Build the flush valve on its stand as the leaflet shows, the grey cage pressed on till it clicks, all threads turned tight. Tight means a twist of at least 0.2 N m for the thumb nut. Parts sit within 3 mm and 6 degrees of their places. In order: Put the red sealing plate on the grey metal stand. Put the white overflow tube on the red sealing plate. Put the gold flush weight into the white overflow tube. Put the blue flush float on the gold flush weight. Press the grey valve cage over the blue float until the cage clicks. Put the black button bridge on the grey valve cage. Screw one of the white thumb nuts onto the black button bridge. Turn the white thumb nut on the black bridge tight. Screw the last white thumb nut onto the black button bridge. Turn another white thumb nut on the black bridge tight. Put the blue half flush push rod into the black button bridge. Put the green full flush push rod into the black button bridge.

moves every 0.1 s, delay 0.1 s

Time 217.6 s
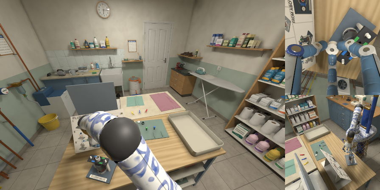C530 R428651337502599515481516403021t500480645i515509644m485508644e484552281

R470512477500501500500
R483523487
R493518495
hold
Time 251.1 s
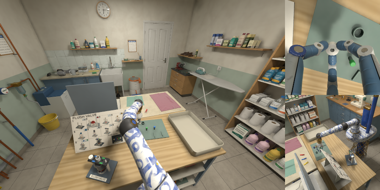C530 R486676413494599515600506503020t500482646i515509646m483509646e481597327

R492480450497481498500e485463464
R491480451498480498500e489465465
R489481452498480498500e492467464
R487482452497481498500e495470464
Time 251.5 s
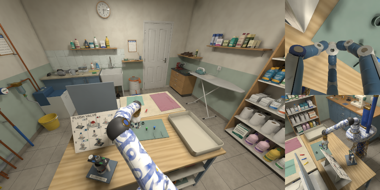C530 R482668392492599511595504532020t500482646i515509646m483509646e474580311

R484484452497481498500e498472463
R481485453498480499500e500474463
R479486454498480499500
R477488454498481499500
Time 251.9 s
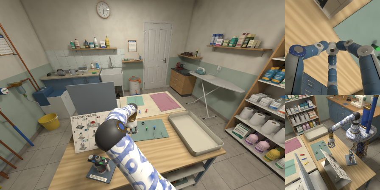C530 R474661372491599507582503557020t500482646i515509646m483509646e473567295

R475490455498481500500
R473491456498480500500
R471492457498481500500
R469493458499481500500e506489472
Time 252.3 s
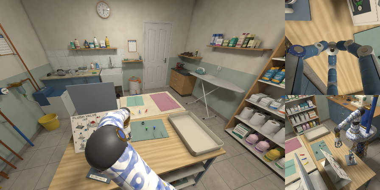C530 R463657352490599503562504578020t500482646i515509646m483509646e476557280

R469493458499481501500e506491473
R469494458499481501500
R470494459499481501500i488493494m514493493
R471495461499482501500
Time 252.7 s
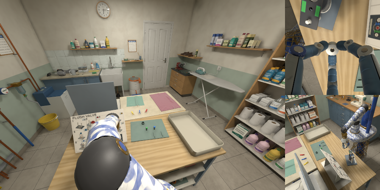C530 R450654334489599499538505592020t500482646i515509646m483509646e479553268

R476503468499487501500
R484510478499493501500
R492508488
hold
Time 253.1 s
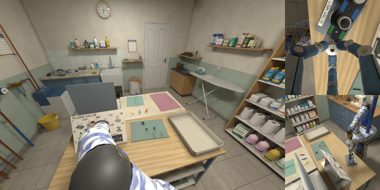C530 R441656322488599496522506597020t500482646i515509646m483510646e481551263

hold
R500500501
hold
hold
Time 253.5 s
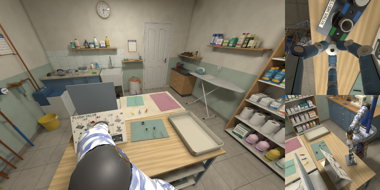C530 R440657321488599496522507597020t500482646i515509646m483510646e481551263

R500502501
R501505502
R501509501
R501511500
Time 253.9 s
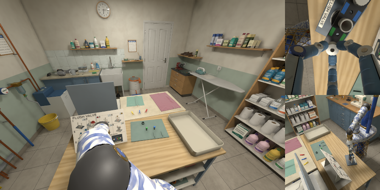C530 R441658322488599496522506597020t500482646i515509646m483510646e480552263

R500510500
R500508500
R500505500
hold
